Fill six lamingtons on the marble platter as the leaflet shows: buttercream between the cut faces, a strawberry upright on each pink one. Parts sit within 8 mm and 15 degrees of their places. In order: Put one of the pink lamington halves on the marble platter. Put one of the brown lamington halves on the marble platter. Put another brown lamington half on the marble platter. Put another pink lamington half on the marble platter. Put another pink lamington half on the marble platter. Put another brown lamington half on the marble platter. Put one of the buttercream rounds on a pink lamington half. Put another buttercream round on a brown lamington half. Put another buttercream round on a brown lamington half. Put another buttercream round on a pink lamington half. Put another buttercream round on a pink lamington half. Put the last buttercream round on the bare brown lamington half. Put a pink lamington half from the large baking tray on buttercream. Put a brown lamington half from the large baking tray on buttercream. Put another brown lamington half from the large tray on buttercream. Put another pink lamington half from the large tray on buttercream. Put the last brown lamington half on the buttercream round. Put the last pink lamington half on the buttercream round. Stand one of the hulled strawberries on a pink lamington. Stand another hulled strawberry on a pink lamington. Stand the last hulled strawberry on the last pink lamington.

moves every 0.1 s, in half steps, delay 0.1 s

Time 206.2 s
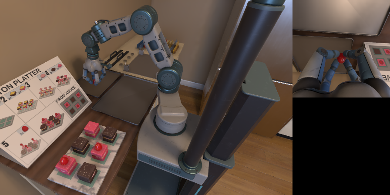C541 R428639441490599504411493454022t500480657i521500657m500521658r479500657e497546421

R552482400499492498500
R547482399499492498500
R540484395499492498500
R531486391499492498500
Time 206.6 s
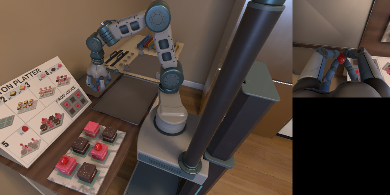C541 R439635420490599504414493449022t500480657i521500657m500521658r479500657e509540413

R523488389497494499500
R516490388497494499500
R508492388499494498500
R503494386499494498500
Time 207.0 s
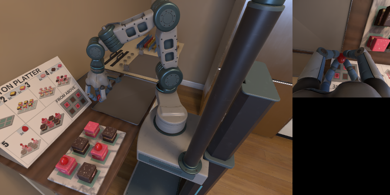C541 R444632397489599503416493446022t500480657i521500657m500521658r479500657e515537409

R496496386499494498500e473508472
R490498391499494498500
R488502397
R486504416
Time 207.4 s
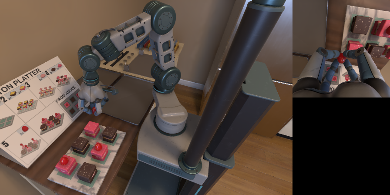C541 R443632373490600502419494442022t500480657i521500657m500521658r479500657e509538403

R490506446498498501500
R497502474
R500500491
hold
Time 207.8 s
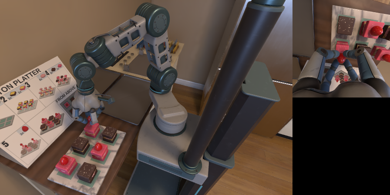C541 R441633363490599502419493442022t500480657i521500657m500521658r479500657e503539398

hold
hold
hold
R497514499
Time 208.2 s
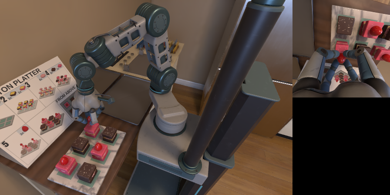C541 R441633363490599502419493442022t500480657i521500657m500521658r479500657e503539398

R496526500
R496534500
R500534500t500504499i494500498m500493497r507500497
R500522500t500501499i498500499m500498499r502500499
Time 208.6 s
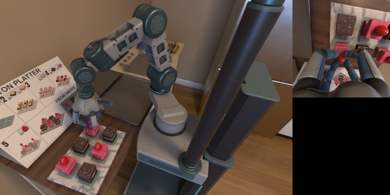C541 R440638363490600502419493442022t500480657i521500657m500521658r479500657e501540397

R500510500t500499500i501500500m500501500r499500500
R500504500t500497500i503500500m500503500r497500500
Rt500495500i505500500m500505500r495500500
Rt500491500i509500500m500509500r491500500
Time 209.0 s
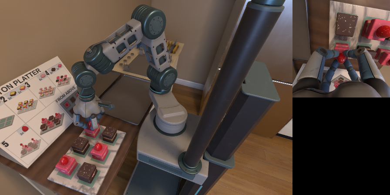C541 R440640363490599502419493442027t500477657i523500657m500523658r477500658e500541396

Rt500493500i507500500m500507500r493500500
hold
hold
R500490500
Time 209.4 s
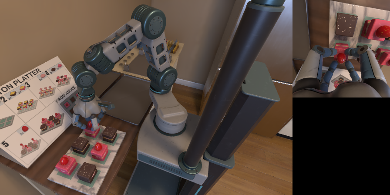C541 R440640363490599502419493442042t500470657i530500657m500531658r470500658e500541396

R500478500
R501458502499500498500
R502440503t500494500i506500500m500506500r494500500
R513426516499500494500t500482500i518500500m500518500r482500500
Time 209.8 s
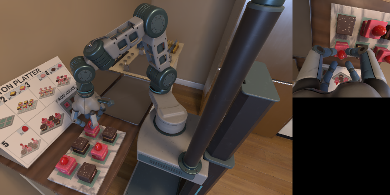C541 R440634363491600501419493442042t500470657i531500657m500531658r469500658e502540397

R526426531500500491500t500479500i521500500m500520500r479500500
R541440548499500489500t500485500i516500500r484500500
R552458560499500489500
R555476566500500491500
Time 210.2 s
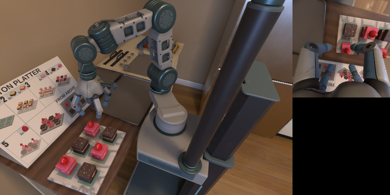C541 R447620370496600500419497442082t500449657i550500658m500550658r450500658e509537403

R550488561501500493500
R535496542
R520498523
R509500509
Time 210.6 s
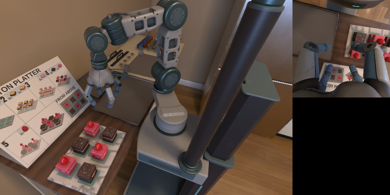C541 R456618381499600500419499442084t500448657i552500658m500552658r448500658e520536409

hold
hold
hold
hold
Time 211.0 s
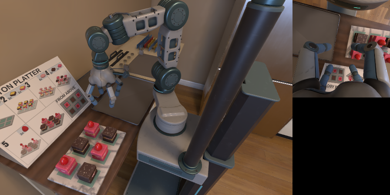C541 R457618382500600500419500442084t500448657i552500658m500552658r448500658e522536409

hold
hold
hold
hold
